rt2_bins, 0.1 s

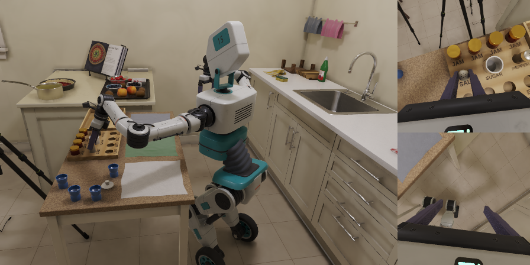R 362 -250 140, 0 0 -100, 0 -100 0, 128. L 462 556 60, 28 24 -93, 65 -76 0, 31. Base. Camera -699 1171 744, 56 -71 -44, -77 -63 4

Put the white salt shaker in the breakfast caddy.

0 128 128 128 128 128 128 0 128 128 127 128 128 128 200 128 128 128
